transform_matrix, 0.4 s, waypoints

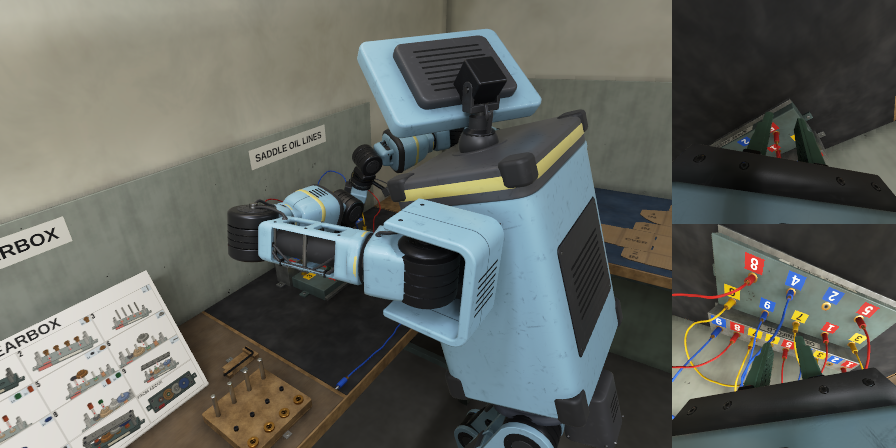R 552 -211 172, 35 -2 -94, -50 84 -21, 31. L 443 10 126, 26 -4 -96, 70 70 16, 31. Base. Camera -240 768 760, 59 -67 -44, -77 -63 -8
right matrix: -0.794 -0.497 0.349 0.552 -0.538 0.842 -0.024 -0.211 -0.282 -0.207 -0.937 0.172; gripper: 0.031
left matrix: -0.668 0.696 0.264 0.443 0.714 0.699 -0.040 0.010 -0.213 0.161 -0.964 0.126; gripper: 0.031
base: 0.000 0.000 0.000

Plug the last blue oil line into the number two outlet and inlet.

right matrix: -0.702 -0.690 0.174 0.460 -0.711 0.668 -0.218 -0.229 0.034 -0.277 -0.960 0.172; gripper: 0.036
left matrix: -0.549 0.828 0.111 0.381 0.827 0.519 0.216 0.077 0.121 0.211 -0.970 0.112
